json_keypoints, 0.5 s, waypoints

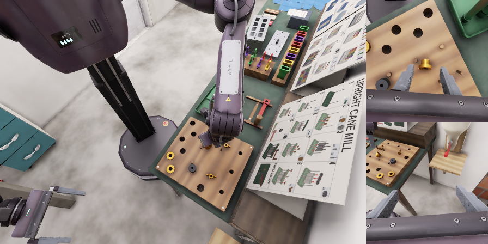R 462 -284 213, 47 67 -57, 82 -57 0, 110. L 444 226 91, -32 3 -95, 11 99 0, 49. Base. Camera 680 18 766, -47 20 -86, 53 84 -9
{"right": {"points": [405.8, -365.2, 281.6, 408.8, -247.3, 212.8, 515.5, -321.6, 213.0]}, "left": {"points": [481.7, 221.6, 204.9, 447.6, 259.9, 91.0, 439.8, 191.5, 91.2]}, "base": [0.0, 0.0, 0.000]}

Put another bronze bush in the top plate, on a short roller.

{"right": {"points": [405.2, -364.9, 281.5, 408.1, -247.1, 212.7, 514.8, -321.4, 212.9]}, "left": {"points": [488.0, 220.9, 134.2, 448.7, 256.9, 21.3, 445.0, 188.2, 21.6]}, "base": [0.1, -0.1, 0.000]}
